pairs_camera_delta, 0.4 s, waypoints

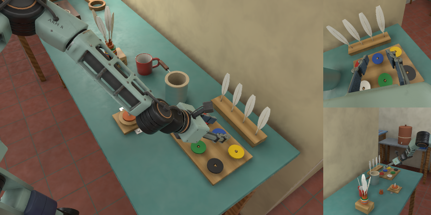R 176 66 752, 69 16 71, 44 69 -58, 64. Base. Camera 693, 0 -66 -75

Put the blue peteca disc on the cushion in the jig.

position x=+11 y=+16 z=+37 rotation rx=-0.5 ry=+0.5 rz=-0.4 | base forward=+0 left=+0 turn_left=+0.0
